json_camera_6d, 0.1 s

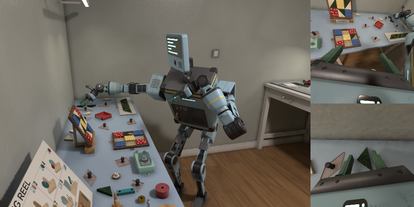R -640 1 1933, -70 67 -25, -53 -26 81, 54. L 106 -30 1337, -82 45 35, 21 -33 92, 110. Base. Camera 637, 0 -95 -31
{"right": {"position": [-0.640, 0.001, 1.933], "rotation": [-0.473, -0.699, -0.537, -0.533, -0.259, 0.806], "gripper": 0.054}, "left": {"position": [0.106, -0.030, 1.337], "rotation": [-0.530, -0.829, -0.179, 0.206, -0.331, 0.921], "gripper": 0.110}, "base": [0.000, 0.000, 0.000]}

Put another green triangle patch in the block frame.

{"right": {"position": [-0.641, 0.008, 1.934], "rotation": [-0.472, -0.699, -0.537, -0.533, -0.259, 0.806], "gripper": 0.054}, "left": {"position": [0.106, -0.030, 1.337], "rotation": [-0.530, -0.829, -0.180, 0.206, -0.331, 0.921], "gripper": 0.110}, "base": [0.000, 0.000, 0.000]}
